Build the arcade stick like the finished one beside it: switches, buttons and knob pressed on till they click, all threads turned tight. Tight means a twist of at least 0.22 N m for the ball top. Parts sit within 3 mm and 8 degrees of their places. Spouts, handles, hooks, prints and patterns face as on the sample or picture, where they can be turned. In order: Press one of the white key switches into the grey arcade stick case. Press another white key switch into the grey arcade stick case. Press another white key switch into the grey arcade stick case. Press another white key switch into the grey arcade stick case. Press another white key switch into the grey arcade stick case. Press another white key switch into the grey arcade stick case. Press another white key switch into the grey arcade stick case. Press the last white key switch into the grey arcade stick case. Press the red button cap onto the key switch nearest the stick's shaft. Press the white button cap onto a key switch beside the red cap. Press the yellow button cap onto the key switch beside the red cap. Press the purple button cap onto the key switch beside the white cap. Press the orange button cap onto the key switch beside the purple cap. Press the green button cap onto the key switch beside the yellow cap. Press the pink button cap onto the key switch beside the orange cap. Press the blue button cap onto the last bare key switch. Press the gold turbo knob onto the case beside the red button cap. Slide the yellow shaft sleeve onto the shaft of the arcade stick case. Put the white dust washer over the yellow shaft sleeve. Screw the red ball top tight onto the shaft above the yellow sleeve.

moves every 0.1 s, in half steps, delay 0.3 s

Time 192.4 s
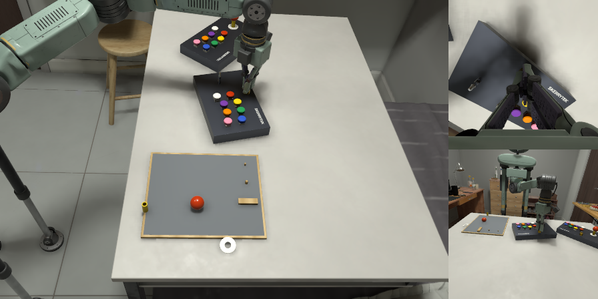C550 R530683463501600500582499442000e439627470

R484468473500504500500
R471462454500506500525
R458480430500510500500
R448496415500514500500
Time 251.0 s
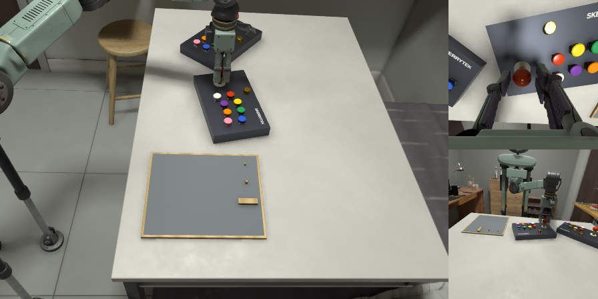C550 R510678473500600500529500404044e421628485

R500500500500388500500
R500500500500386500500
R500500500500386500500
R500498500500386500500
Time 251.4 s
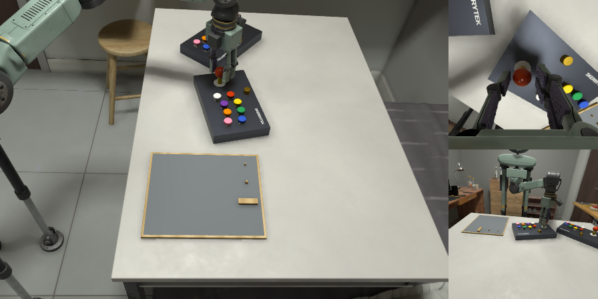C550 R510678473500600500589500454044e421626485

R500498500500388500500
R500500500500388500500
R500500500500386500500
R500500500500394500500
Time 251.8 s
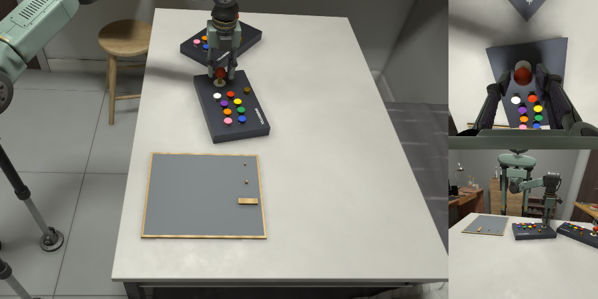C550 R510678472500600500595500533044e420622484

R500500500500430500500
hold
hold
hold
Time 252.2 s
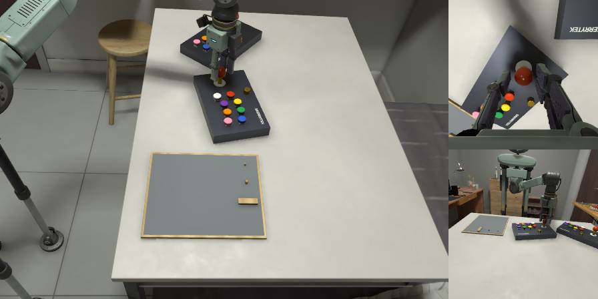C550 R510678473500600500551500586044e420618482

R500500500500504500477
R500500500500512500500
R500500500500542500500
R500500500500572500500
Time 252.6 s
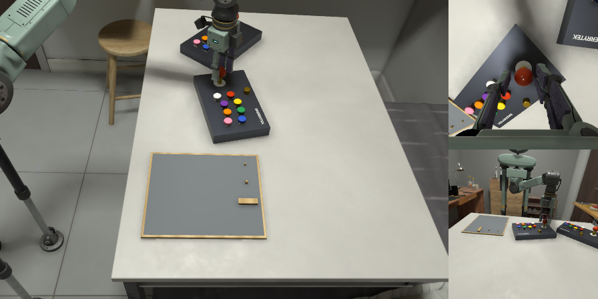C550 R510678473500600500551500586044e420618482

R500500500500590500500
R499500498500592500500
R500500500500592500500
R500500500500592500500
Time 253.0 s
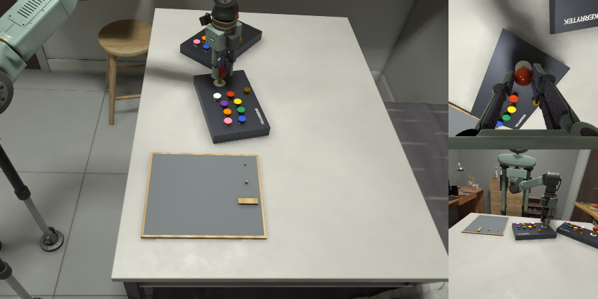C550 R510678473500600500582500557030e420620483

R500500500500590500500
R502502499500590500500
R502506499500570500500
R502510499500554500500
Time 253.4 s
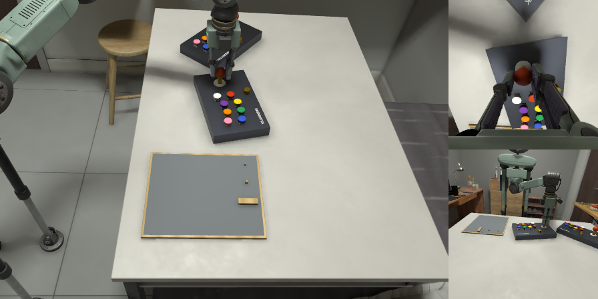C550 R510678473500600500600500495030e420623484

R502510499501552502500
R502510499501558502500
R502510499500564500500
R502510499498566501500
